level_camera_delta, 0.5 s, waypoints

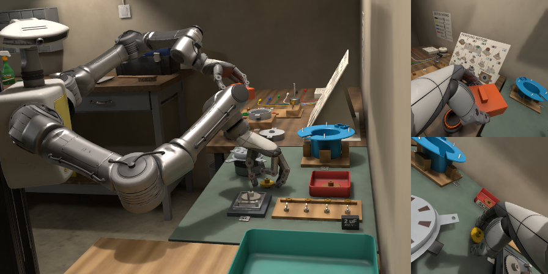R 127 475 1261, 0 100 0, 97 0 -25, 45, tips 14 20 134, 26 81 136, 7 81 135, -11 43 71. L 82 302 1710, 37 74 -56, -83 0 -56, 67, tips 12 -9 134, 25 -92 135, 7 -93 136, -11 -93 131. Camera 496, -2 26 97, 100 8 0

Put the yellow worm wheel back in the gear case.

R500500500500500501481t502510500i500489500m500491500r500500500 L500500500500500500486t504448485i498531494m499515497r501507499
